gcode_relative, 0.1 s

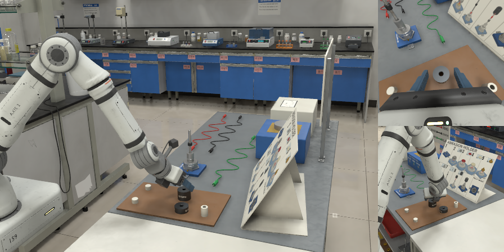R 536 351 62, 26 64 -72, 94 -35 2, 64. Base. Camera 1007 -760 677, -35 88 -32, 93 36 -4

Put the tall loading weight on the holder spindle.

G91 G1 X0.2 Y1.1 Z-8.4
